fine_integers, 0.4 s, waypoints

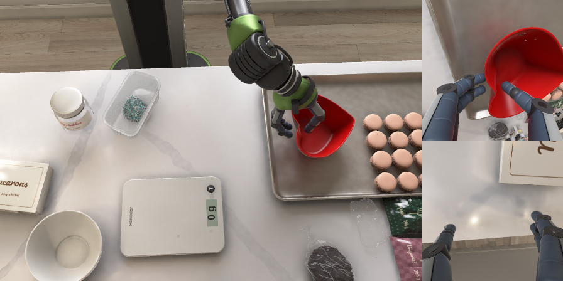R 569 -399 945, 0 0 -100, 100 0 0, 126, tips 0 -75 146, 12 74 147, -12 74 147. L 552 390 967, 21 22 -95, 10 97 24, 26, tips 0 24 145, 12 -19 146, -12 -19 146. Camera 964 164 1791, -43 3 -90, 5 100 1
56870,-39864,94495,-22203,-22200,22,12610,0,-7483,14560,1152,7361,14675,-1151,7361,14675,55165,38974,96725,1788,29193,3407,2591,0,2389,14482,1152,-1921,14633,-1151,-1902,14597

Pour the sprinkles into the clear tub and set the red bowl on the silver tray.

56864,-39870,94488,-22214,-22207,21,12610,0,-7483,14560,1151,7360,14675,-1152,7360,14675,54018,37901,102570,1787,29204,3406,3494,0,2647,14577,1152,-2597,14704,-1152,-2533,14667
